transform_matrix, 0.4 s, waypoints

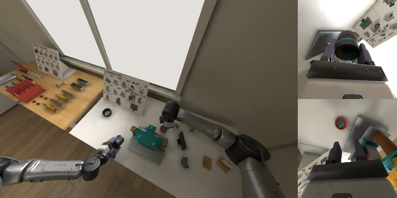R 500 -57 171, 0 0 -100, -97 -25 0, 37. L 347 239 118, 79 -23 -57, 61 36 71, 57. Base. Camera 233 12 779, 59 9 -80, 16 -99 0
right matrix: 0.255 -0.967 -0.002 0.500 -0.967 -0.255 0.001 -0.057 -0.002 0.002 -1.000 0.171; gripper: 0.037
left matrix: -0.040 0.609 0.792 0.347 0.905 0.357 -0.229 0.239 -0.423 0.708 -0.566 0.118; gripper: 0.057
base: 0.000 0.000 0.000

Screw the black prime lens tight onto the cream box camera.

right matrix: 0.255 -0.967 -0.002 0.500 -0.967 -0.255 0.001 -0.057 -0.002 0.001 -1.000 0.171
left matrix: 0.047 0.324 0.945 0.294 0.645 0.712 -0.277 0.143 -0.762 0.623 -0.176 0.128; gripper: 0.047
